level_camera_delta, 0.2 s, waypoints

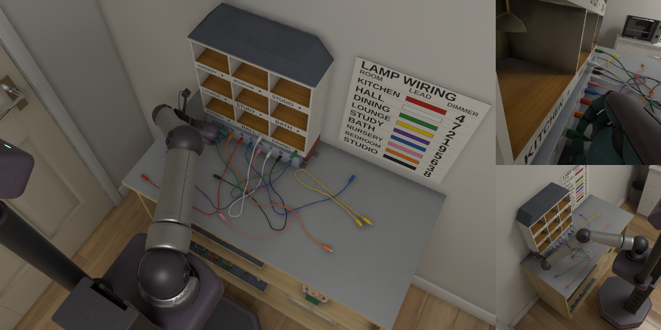R -158 1307 944, 42 85 32, 83 -21 -51, 1, tips 17 35 106, 19 56 108, 6 46 63, -10 43 55, -22 42 50. Base. Camera 1327, -4 85 52, 100 5 0

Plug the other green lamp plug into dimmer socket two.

R501499502500500500499t502510495i502491494m500500500r500499500l500500500 B500500500
